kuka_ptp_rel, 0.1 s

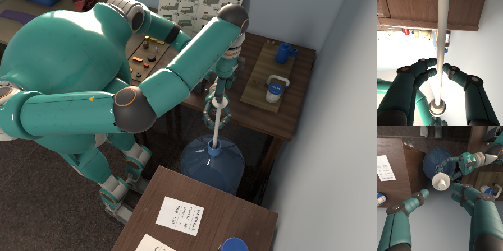R joints 123 13 -67 64 100 -100 -20, 438 155 350, -1 1 -100, -16 99 1, 44, tips 0 -31 146, 12 30 146, -12 30 146. L joints 12 50 -14 106 -37 41 -10, 433 163 162, 42 -91 2, 91 42 0, 8, tips 0 13 145, 12 -13 146, -12 -13 146. Torso joints 443. Base. Camera 620 -383 963, -28 51 -82, 88 48 0

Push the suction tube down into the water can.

R: PTP_REL {A1 -0.68, A2 -0.11, A3 -0.25, A4 0.76, A5 -0.45, A6 0.55, A7 0.52}
R: GRIP(34.5)
R: SET_thumb({thumb_x 0.0, thumb_y 2.0, thumb_z 0.0})
L: GRIP(0.0)
